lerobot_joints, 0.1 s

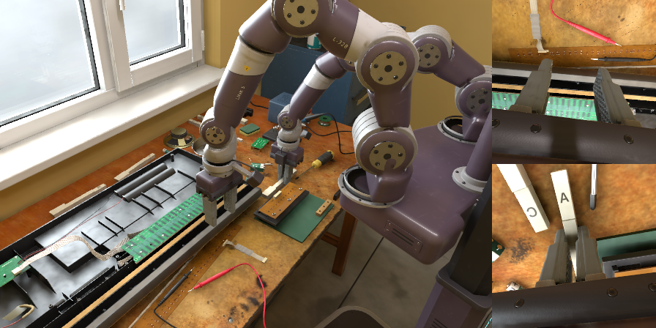R joints -28 60 28 65 0 27 -76, 457 26 776, -1 0 -100, -97 -26 1, 12. L joints 44 12 38 108 1 23 -34, 285 402 946, -1 -1 -100, -18 98 -1, 50. Torso joints 753. Base. Camera -272 793 1553, 63 -52 -57, -62 -79 4
{"right_j1.pos": -28.4, "right_j2.pos": 59.9, "right_j3.pos": 28.4, "right_j4.pos": 64.6, "right_j5.pos": -0.1, "right_j6.pos": 27.4, "right_j7.pos": -76.3, "right_grip.pos": 13, "left_j1.pos": 43.6, "left_j2.pos": 12.1, "left_j3.pos": 37.5, "left_j4.pos": 108.3, "left_j5.pos": 0.7, "left_j6.pos": 22.8, "left_j7.pos": -33.9, "left_grip.pos": 53, "t1.pos": 752.8, "forward.pos": 0.0, "left.pos": 0.0, "turn_left.pos": 0.0}

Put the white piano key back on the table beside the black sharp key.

{"right_j1.pos": -28.4, "right_j2.pos": 59.1, "right_j3.pos": 28.5, "right_j4.pos": 65.2, "right_j5.pos": -0.1, "right_j6.pos": 27.5, "right_j7.pos": -76.3, "right_grip.pos": 0, "left_j1.pos": 43.6, "left_j2.pos": 12.0, "left_j3.pos": 37.5, "left_j4.pos": 108.3, "left_j5.pos": 0.7, "left_j6.pos": 22.8, "left_j7.pos": -34.0, "left_grip.pos": 53, "t1.pos": 752.8, "forward.pos": 0.0, "left.pos": -0.1, "turn_left.pos": 0.0}
